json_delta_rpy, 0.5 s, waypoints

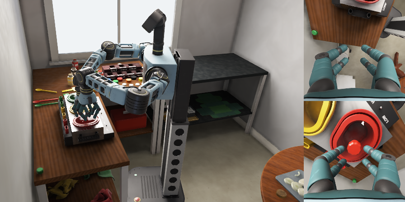R 476 95 160, 1 2 -100, -85 53 0, 41, tips 19 -29 131, 19 29 131, -19 28 131, -19 -28 131. L 418 281 278, -1 0 -100, -90 -43 1, 31, tips 18 23 131, 19 -24 131, -19 -23 131, -19 23 131. Base. Camera 258 1417 1013, -12 -86 -49, -99 10 6

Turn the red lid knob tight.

{"right": {"position": {"x": -23.8, "y": -2.1, "z": -0.2}, "rotation": {"roll": 0.3, "pitch": -0.3, "yaw": 76.6}, "thumb": {"thumb_x": 0.0, "thumb_y": -0.1, "thumb_z": 0.2}, "index": {"index_x": 0.0, "index_y": -0.1, "index_z": 0.1}, "middle": {"middle_x": 0.0, "middle_y": -0.1, "middle_z": 0.1}, "ring": {"ring_x": 0.0, "ring_y": -0.3, "ring_z": -0.1}}, "left": {"position": {"x": 0.0, "y": -0.1, "z": 0.0}, "rotation": {"roll": 0.1, "pitch": 0.0, "yaw": 0.0}, "grip": 0.28, "index": {"index_x": 0.0, "index_y": -0.1, "index_z": -0.1}, "middle": {"middle_x": 0.0, "middle_y": -0.3, "middle_z": 0.1}, "ring": {"ring_x": 0.0, "ring_y": -0.8, "ring_z": -0.5}}, "base": {"forward": 0.0, "left": -0.1, "turn_left": 0.0}}
